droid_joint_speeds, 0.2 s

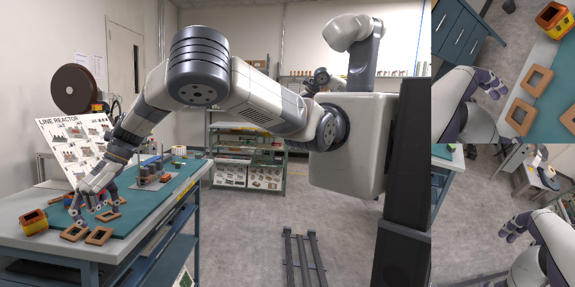R joints 100 81 -68 118 84 -88 37, 468 -368 1125, 0 -1 -100, 100 0 0, 66, tips 15 6 125, 24 87 126, 6 87 126, -9 40 66, -21 39 60. L joints 1 111 -23 105 75 -72 110, 393 611 929, 1 -12 -99, 2 -99 12, 64, tips 15 -8 124, 24 -86 125, 6 -86 126, -9 -40 66, -22 -39 59. Torso joints 648. Base. Camera -257 814 1223, 73 -66 -18, -66 -75 2

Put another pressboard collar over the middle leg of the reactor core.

[0.00, 0.00, 0.00, 0.01, 0.00, 0.00, 0.01, 0.31, 0.000, 0.000, 0.000, 0.000, 0.000, 0.000, 0.000, 0.000, 0.000, 0.000, 0.000, 0.000, 0.000, 0.000, 0.000, -0.49, -0.27, 0.68, -0.35, 0.29, -0.67, 0.83, 0.34, 0.000, 0.000, 0.000, 0.000, 0.000, 0.000, 0.000, 0.000, 0.000, 0.000, 0.000, 0.000, 0.000, 0.000, 0.000, 0.001, 0.000, 0.000, 0.00]
